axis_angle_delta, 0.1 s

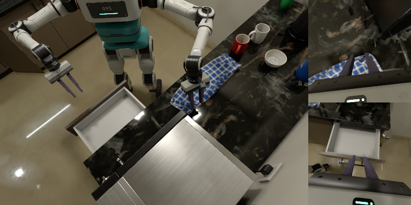R 533 -174 1027, 35 36 -86, 71 -71 0, 34. L 581 467 981, 28 14 -95, 48 -88 1, 42. Camera 1028 339 1900, -44 -9 -89, -4 100 -9

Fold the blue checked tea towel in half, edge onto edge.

right position: 0.0 0.0 0.0
left position: -0.1 0.1 0.1; rotation: 0.08 -0.28 -0.96 8.9; gripper: 3.9
